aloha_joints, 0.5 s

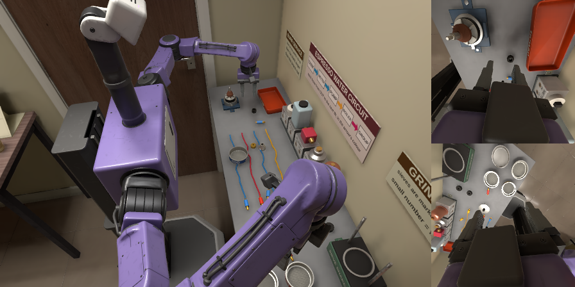R joints 159 75 49 109 -10 -144 138, 399 -381 322, 0 0 -100, -77 -64 0, 94. L joints 102 82 76 105 -56 -106 136, 460 425 105, 1 0 -100, 98 -19 1, 43. Torso joints 723. Base. Camera 259 -596 888, 1 68 -73, 99 -11 -9
[1.787, 1.429, 1.325, 1.837, -0.970, -1.851, 2.370, 0.45, 2.781, 1.310, 0.858, 1.895, -0.170, -2.507, 2.416, 1.00, 0.723, 0.000, 0.000, 0.000]

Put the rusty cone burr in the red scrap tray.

[1.902, 1.729, 1.365, 1.967, -0.852, -2.108, 2.343, 0.49, 2.779, 1.309, 0.858, 1.893, -0.172, -2.505, 2.414, 1.00, 0.723, 0.000, 0.000, 0.000]
